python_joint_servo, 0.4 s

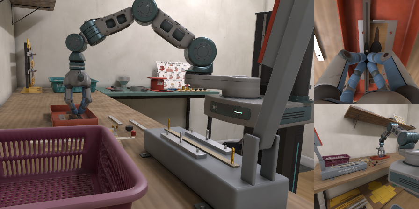R joints 52 -22 49 75 0 57 23, 574 -373 40, 0 0 -100, 59 -81 0, 11, tips 0 -15 158, 15 0 158, 0 15 158, -15 0 158. Torso joints 533. Camera 871 664 230, -54 -83 -15, -84 54 3
arm.servo_j([0.909, -0.379, 0.850, 1.308, 0.003, 0.987, 0.405])
arm.gripper.move(0.011)
arm.move_thumb(0.000, -0.015, 0.158)
arm.move_index(0.015, 0.000, 0.158)
arm.move_middle(0.000, 0.015, 0.158)
arm.move_ring(-0.015, 0.000, 0.158)
torso.move(0.533)

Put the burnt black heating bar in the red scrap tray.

arm.servo_j([0.907, -0.376, 0.877, 1.311, 0.002, 0.955, 0.404])
arm.gripper.move(0.000)
arm.move_thumb(0.000, -0.002, 0.151)
arm.move_index(-0.005, 0.000, 0.147)
arm.move_middle(0.000, -0.003, 0.147)
arm.move_ring(0.003, 0.000, 0.147)
